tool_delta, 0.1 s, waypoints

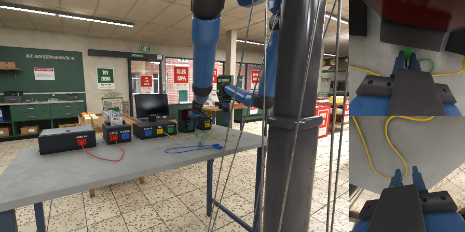R 343 221 1249, 0 100 0, 27 1 96, 28. L 125 276 1289, -16 94 29, 88 0 48, 16. Base. Camera 320, 0 15 99, 100 1 0

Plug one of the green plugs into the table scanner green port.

R501502501501499501500 L516500506500501499484 B500500500
